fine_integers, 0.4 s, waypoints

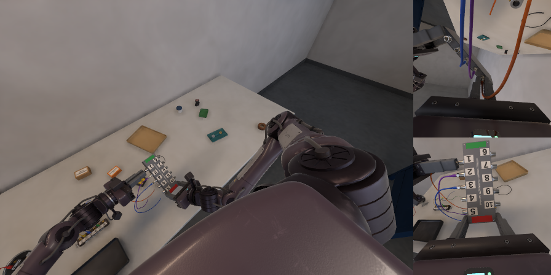R 401 -82 177, 75 37 -55, 30 -93 -21, 60. L 497 -4 260, 30 -93 -20, 92 34 -20, 7. Camera 116 -46 846, 50 -38 -78, -60 -80 0
40095,-8193,17677,-24963,-2556,-12702,5953,49692,-441,26029,9605,16425,-10362,683

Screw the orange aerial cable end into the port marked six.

40110,-8236,17703,-24983,-2520,-12735,4956,49799,-442,26109,1500,21314,-16083,0
